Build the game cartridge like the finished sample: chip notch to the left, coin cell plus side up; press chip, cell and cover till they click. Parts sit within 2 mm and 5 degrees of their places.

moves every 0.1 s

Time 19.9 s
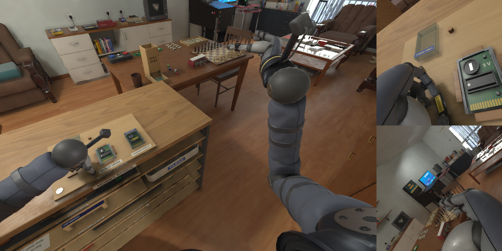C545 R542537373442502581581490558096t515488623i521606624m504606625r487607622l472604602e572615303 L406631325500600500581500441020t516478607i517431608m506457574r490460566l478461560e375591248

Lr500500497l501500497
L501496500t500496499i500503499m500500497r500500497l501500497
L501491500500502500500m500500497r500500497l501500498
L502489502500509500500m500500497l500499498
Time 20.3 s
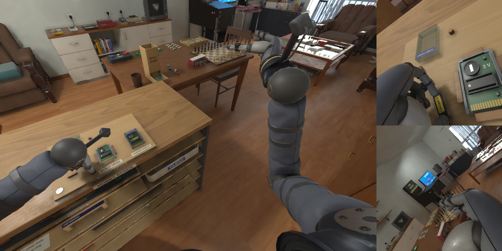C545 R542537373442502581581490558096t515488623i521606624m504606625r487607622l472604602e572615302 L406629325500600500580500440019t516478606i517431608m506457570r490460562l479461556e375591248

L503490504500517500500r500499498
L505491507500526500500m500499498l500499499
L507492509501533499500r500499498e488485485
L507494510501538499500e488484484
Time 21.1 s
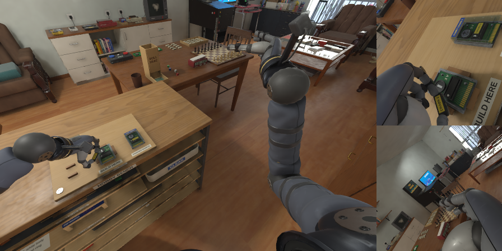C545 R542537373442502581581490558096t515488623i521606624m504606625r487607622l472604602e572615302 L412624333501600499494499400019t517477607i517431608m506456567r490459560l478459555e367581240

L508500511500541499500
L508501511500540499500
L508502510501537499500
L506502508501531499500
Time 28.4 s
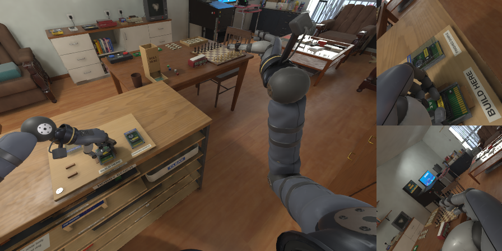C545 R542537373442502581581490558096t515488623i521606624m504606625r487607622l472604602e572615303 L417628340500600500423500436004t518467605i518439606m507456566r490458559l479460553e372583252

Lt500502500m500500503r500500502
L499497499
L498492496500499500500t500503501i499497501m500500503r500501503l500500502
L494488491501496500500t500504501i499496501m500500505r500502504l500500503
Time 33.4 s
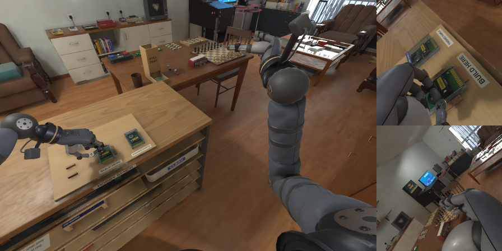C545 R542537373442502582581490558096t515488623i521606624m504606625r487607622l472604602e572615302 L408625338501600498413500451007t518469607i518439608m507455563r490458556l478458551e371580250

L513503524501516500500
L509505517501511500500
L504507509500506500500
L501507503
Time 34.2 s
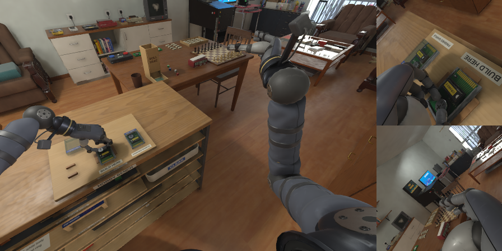C545 R542537373442502581581490558096t515488623i521606624m504606625r487607622l472604602e572615302 L412628344501600498407500464007t518469607i518439608m507454562r490458556l478458551e378582262

L500502500498498500500
L500502500
L500502500
L500502500
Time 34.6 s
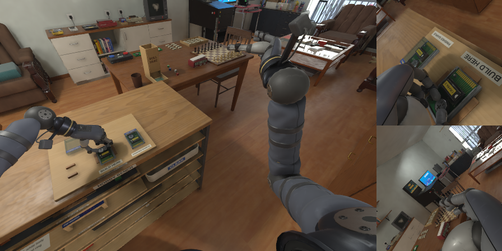C545 R542537373442502581581490558096t515488623i521606624m504606625r487607622l472604602e572615302 L412630344501600497407500463007t518469607i518439608m507454562r490458556l478458551e379582262

L500502500
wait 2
Lt500498499i500503499
L500501499t500500501i500501500
Lt500502500i500498500
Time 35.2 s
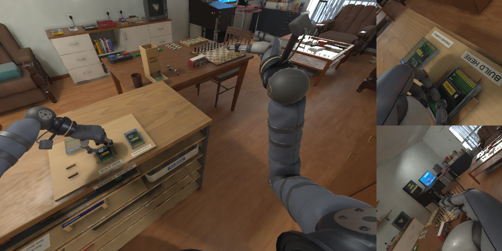C545 R542537373442502581581490558096t515488623i521606624m504606625r487607622l472604602e572615302 L412630344501600497407500463007t518469607i518439608m507454562r490458556l478458551e379582262

L500501500t500503500i500497500
Lt500503500
Li500497500
L500499500t500502500
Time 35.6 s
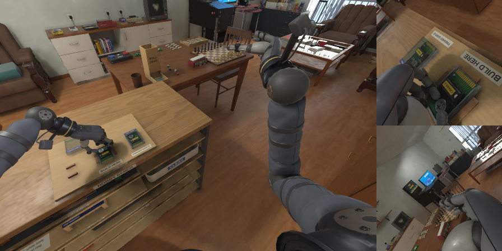C545 R542537373442502581581490558096t515488623i521606624m504606625r487607622l472604602e572615302 L412630344501600497407500463011t518471607i518437608m507454562r490458556l478458551e379582262

L500498500
L500497500501500500500i500499500m500500501r500500501l500500501
L499496500503500501500t500499500i499500500m500501505r500500503l500502504
L499497500503500501500t500498500m500501506r500501504l500501503
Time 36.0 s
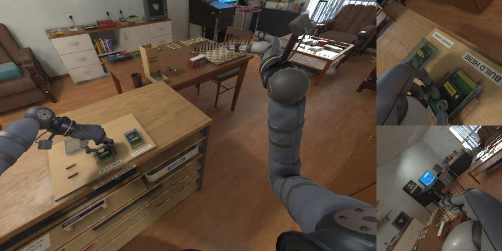C545 R542537373442502581581490558096t515488623i521606624m504606625r487607622l472604602e572615302 L412629344500600499407500463013t518473607i518435608m507455564r490458557l478459552e378582261

Lm500500506r500501507l501502505
Lm499500506r500501505l500500503
Lm499501505r500501505l500500503
Lm500500502r500500502
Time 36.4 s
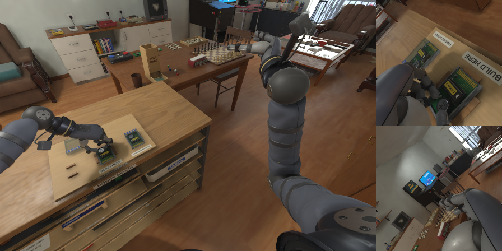C545 R542537373442502581581490558096t515488623i521606624m504606625r487607622l472604602e572615302 L411628344500600500407500463010t518471607i517435608m506456572r490460564l478460557e378582261

L500500499t500495500i501505500m500501502r500500502l501501503
Ll501501502
L500501500i501505500
Li500505500
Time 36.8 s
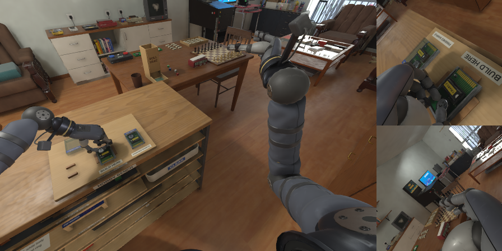C545 R542537373442502581581490558096t515488623i521606624m504606625r487607622l472604602e572615302 L411629344500600500407500463003t518466607i519440608m506457574r490460566l478461560e378582261

Lt499499500i500505500
Lt499498500i500505500
Lt500497500i501505500
Lt500497499i501505499
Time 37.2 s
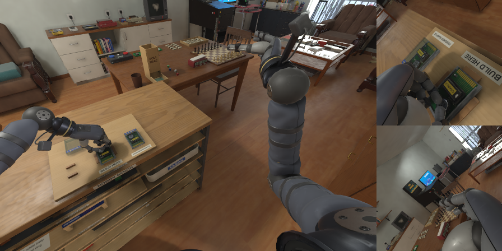C545 R542537373442502581581490558096t515488623i521606624m504606625r487607622l472604602e572615302 L411629344500600500407500463000t517464607i519446608m506457574r490460566l478461560e378582261

Lt500497499
Lt500497500
Lt500496500
L500501500t500496500
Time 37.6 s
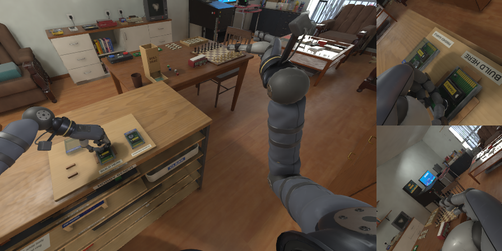C545 R542537373442502581581490558096t515488623i521606624m504606625r487607622l472604602e572615302 L411629344500600500407500463000t517461607i519449608m506457574r490460566l478461560e378582261

L500502500t500499499
L500504500t500498498i500503498m500499498r500500498l500500498
L500508500t501496497i501505497m500500497r500500497
L500512499t502490494i502510494m500500497r500500497l501500497
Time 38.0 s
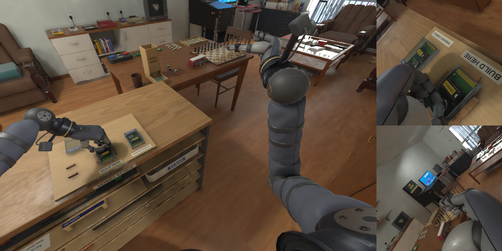C545 R542537373442501581581490558096t515488623i521606624m504606625r487607622l472604602e572615302 L411630345500600500407500463000t517460606i519449607m506456572r490460565l478461558e378583261

L499515499t503485491i503514491m500500497r500500497
L499519498m500500497r500500497l501499498
L499521498m500500497r500500497l501499498
Lm500500497r500500497l500499498
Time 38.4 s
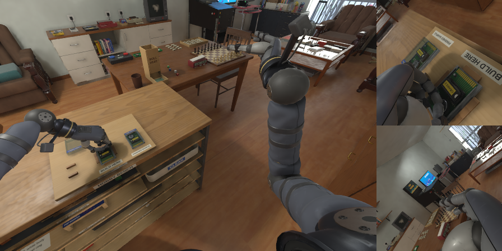C544 R542537373442501581581490558096t515488623i521606624m504606625r487607622l472604602e572615303 L411630346501600502407502463000t517460604i520450605m506457568r490460561l479460555e378584262

L498517498i502513493m500500497l500500498
L498511498t502485493m500500497r500499497l500500498
L498506498m500500497l500499498
L498502498m500499498r500499498l500499498e497496498
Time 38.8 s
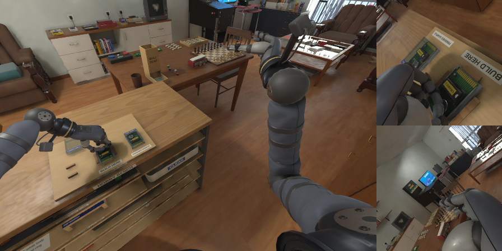C545 R542537373442501581581490558096t515488623i521606624m504606625r487607622l472604602e572615302 L412630345501600500407501463000t517459605i520450606m506456565r490459558l479459552e378583261

L499501498m500499498r500499499
Lt502486491m500499499r500499499l500499499
Lr500499499
Lr499499499
Lr499499499
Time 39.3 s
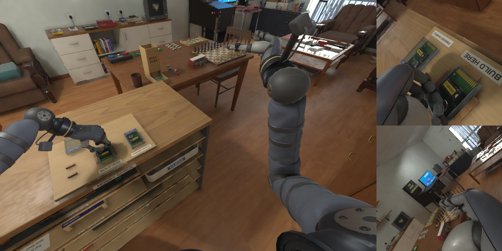C545 R542537373442502581581490558096t515488623i521606624m504606625r487607622l472604602e572615303 L412629344500600500407500463000t517459606i520450607m506455563r490458556l478458551e378582261

L499498499t502489495i501511495m500500501r500499500l500500501
L499491499t501504509i498494510m500501505r500500503l501502502
L497482501501499500500t500527517i496473517m500501509r500502508l501502504
L491475502501498500500t497537515i495459514m500499507r500501506l500502504
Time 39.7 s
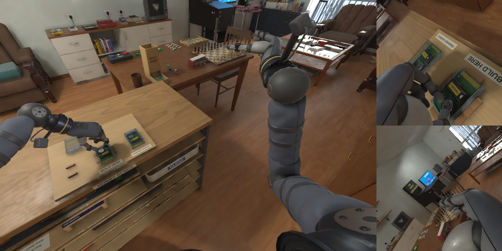C545 R542537373442502581581490558096t515488623i521606624m504606625r487607622l472604602e573615302 L410624344500600501408500462016t518475620i517432622m506456570r490459561l479460554e377580261

L478476505500496500500t499530508i497468507m500500506r500501503l500501503
L461483510500493500500t498516502r500500502
L452491512499492500500r500500502l501500502
L451496512499492500500r500500502
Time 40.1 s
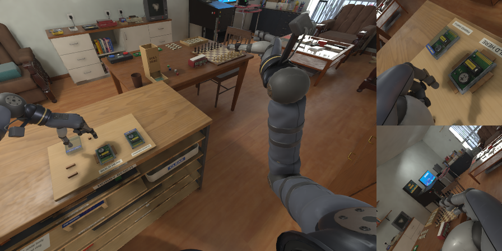C545 R542537373442502581581490558096t515488623i521606624m504606625r487607622l472604602e573615303 L393617349500600500412500453051t515498625i515408626m506456574r490459564l479461557e377576262

L458499511500492500500r500500502l500500502
L466502509501493501500r500501501l500500502
L476504506501496501500r500501501
L487506503500498500500
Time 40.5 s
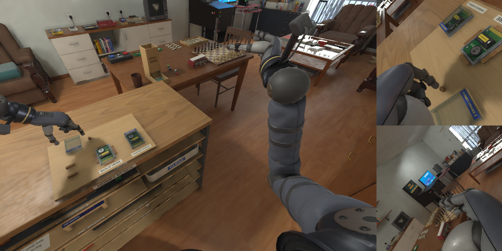C545 R542537373442502581581490558096t515488623i521606624m504606625r487607622l472604602e572615303 L380618352501600500416501445051t515499625i515408626m506456574r490460566l478461559e379573267

L494506502
L498503501
L500500500500500501500
hold
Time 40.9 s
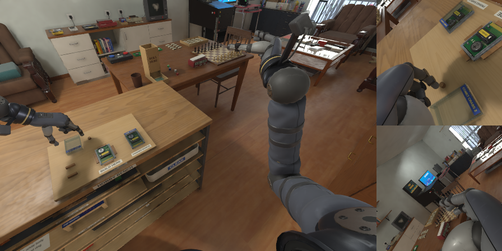C545 R542537373442502581581490558096t515488623i521606624m504606625r487607622l472604602e572615302 L379620353500600500417500445051t515499625i515408626m506456574r490460566l478461559e380573268

hold
Li500499500
Lt500503500i500496500
Lt500508500i500491500
Lt500511499i500489498
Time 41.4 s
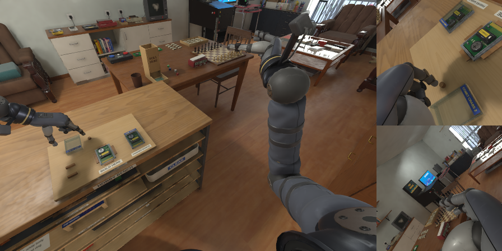C545 R542537373442502581581490558096t515488623i521606624m504606625r487607622l472604602e572615302 L379620353500600500417500445061t515505625i515401625m506456574r490460566l478461559e380573268

Lt500510498i500491498
hold
hold
hold
hold
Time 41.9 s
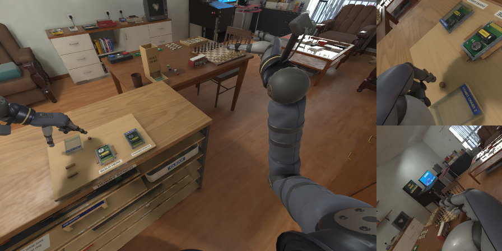C545 R542537373442502581581490558096t515488623i521606624m504606625r487607622l472604602e572615302 L379620353500600500417500445072t515512623i515394623m506456574r490460566l478461559e380573268

L500506500t500490502i500508502
L500511500i500512502
L501514500t500491501i500508501
L500514500t500495500i500505500
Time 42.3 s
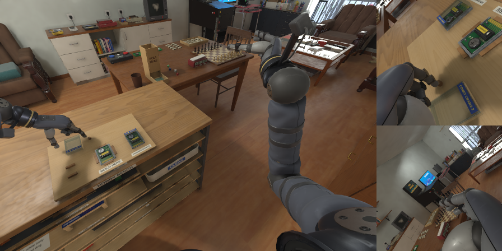C545 R542537373442502581581490558096t515488623i521606624m504606625r487607622l472604602e572615302 L379624353500600500417500445057t515503625i515405626m506456574r490460566l478461559e381575268

L500511499t500496500i500503500e500501499
L500506499i500504500
L500502500t501488501i501513501m500500498r500500498l501500499
L500501500t500494500i500505500m500500499r500500499l501500500
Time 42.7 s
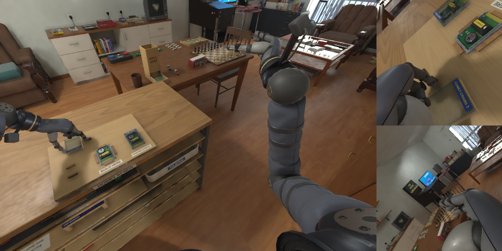C545 R542537373442502581581490558096t515488623i521606624m504606625r487607622l472604602e573615302 L379627353500600500417500445047t515496625i515412626m506456574r490460566l479461559e381576268

Lt500502500i500496500m500500501r500500501
Lt500506499r500500501l500500501
hold
Lt500498500i500502500
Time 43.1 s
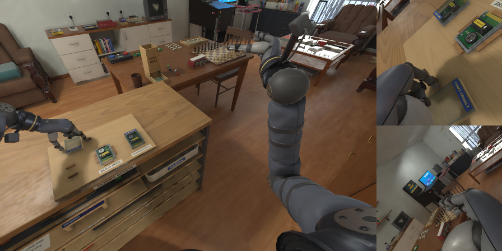C545 R542537373442502581581490558096t515488623i521606624m504606625r487607622l472604602e573615302 L379627353500600500417500445050t515498624i515408626m506456574r490460566l479461560e381576268

Lt500495500
Lt500495500
Lt500496500i500502500
Lt500496500i500502500
Lt500496500i500502500
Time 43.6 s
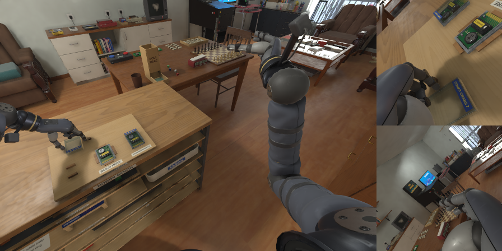C545 R542537373442502581581490558096t515488623i521606624m504606625r487607622l472604602e572615302 L379627353500600500417500445042t515491624i515412626m506456574r490460566l479461560e381576268

Lt500496500i500502500
Lt500496500i500503500
hold
Lt500497500i500502500
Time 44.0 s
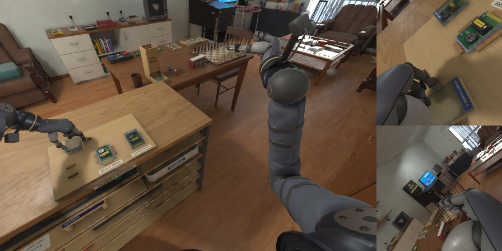C545 R542537373442502581581490558096t515488623i521606624m504606625r487607622l472604602e572615302 L379627353500600500417500445036t515486624i515415626m506456574r490460566l479461560e381576268

Lt500497500i500503500
Lt500502500i500498500
Lt500496500i500504500m500500499r500500499l500500499
Lt501489499i501511499m500500497r500500497l500500497
L500499500t501483497i501517498
L500495500m500500497r500500497l501499497
L501491500500498500500t500482497i501518498m500500497r500500497
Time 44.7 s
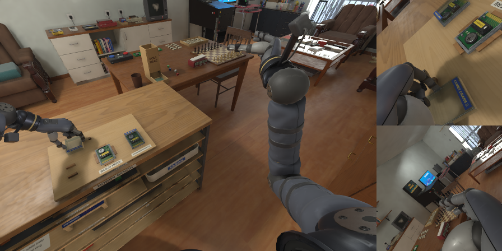C545 R542537373442502581581490558096t515488623i521606624m504606625r487607622l472604602e573615302 L379626353500600500417500445033t516485624i515417625m506456571r490460563l479460556e381575268

L503489499500491500500m500500497r500500497l501499498
L506490498500483500500t501482497m500500497r500500497l500500498
L510492496500474500500m500500497r500500497l500500498
L514495494500467500500
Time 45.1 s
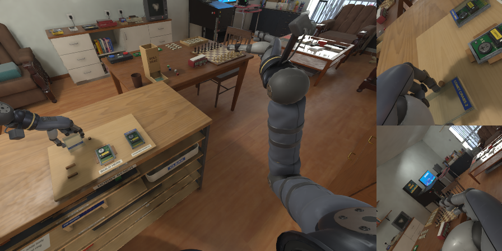C545 R542537373442502581581490558096t515488623i521606624m504606625r487607622l472604602e573615302 L382622352500600500433500426033t515485624i515417625m506456567r490460559l479460554e374576259

L516496494500464499500m500500497r500499498l500499498
L517496495501464499500
L516498496500464499500
L516498496500463499500m500499498r500499499l500499499
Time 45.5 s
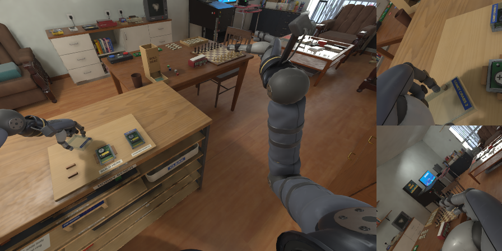C545 R542537373442502581581490558096t515488623i521606624m504606625r487607622l472604602e573615302 L388621349500600500481500402033t515485624i515417625m506456564r490459557l478459552e368576248

L516498495500462500500
L516498495500460500500
L517498495500458500500r499499499
L517499495500457500500
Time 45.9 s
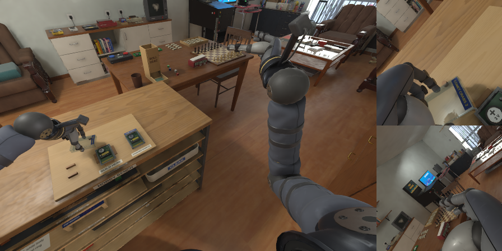C545 R542537373442502581581490558096t515488623i521606624m504606625r487607622l472604602e573615302 L396620347500600500540500408033t515485624i515417625m506455563r490458556l478458551e370577251

L517499495500457500500
L517499495499457500500
L517500495499457499500e527506537
L517500495499457500500
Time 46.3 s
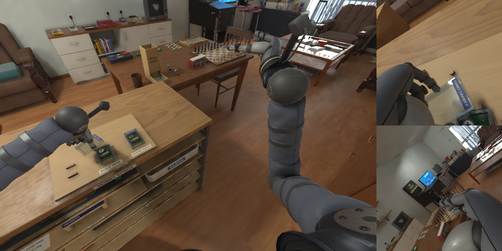C545 R542537373442502582581490558096t515488623i521606624m504606625r487607622l472604602e572615302 L403620345501600501587500451033t515485624i515417625m506455563r490458556l478458551e380581264

L517500495499459500500e528495535
L517502495498462499500e519469533
L515501495498464499500e516454531
L513499495499463500500e520455529
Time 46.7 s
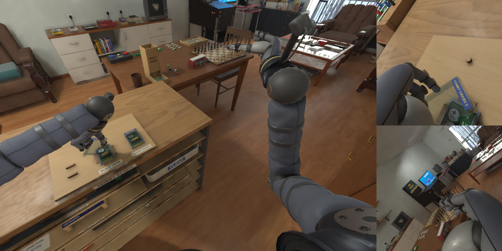C545 R542537373442502582581490558096t515488623i521606624m504606625r487607622l472604602e572615302 L410621342501600500600499508033t515485624i515417625m506455563r490458556l478458551e389571278

L514499495500463500500e522464524
L513500496500468500500e521477519
L510501497499475500500e517487513
L506504498499484499500e510494506
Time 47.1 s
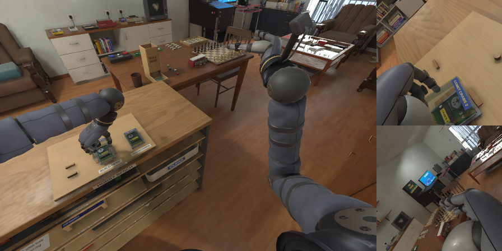C545 R542536373442502581581490558096t515488623i521606624m504606625r487607622l472604602e572614303 L415620340500600500585500553033t515485624i515417625m506455563r490458556l478458551e398559286

L503505499500492499500e505497503
L501504499
hold
hold
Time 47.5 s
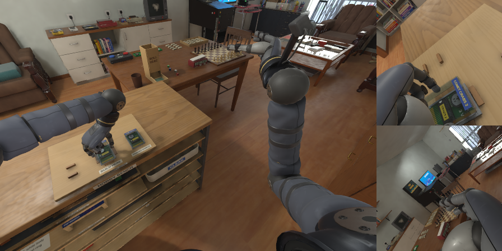C545 R542537373442502581581490558096t515488623i521606624m504606625r487607622l472604602e572615302 L416623340500600500581500559033t515485624i515417625m506455563r490458556l478458551e400560287

hold
L501503500500499500500
L502505501501499501500e504498503
L501506502e504495503
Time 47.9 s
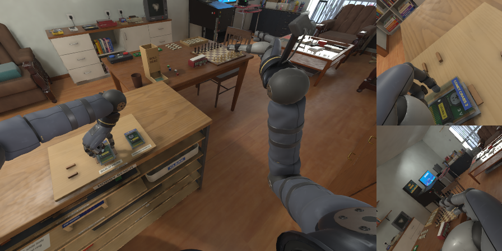C545 R542537373442502581581490558096t515488623i521606624m504606625r487607622l472604602e573615302 L417624340500600501580500560033t515485624i515417625m506455563r490458556l478458551e400559288

L500505501e503496503
L500505500e501497500
L500503500e501496500
L501501499e502495502
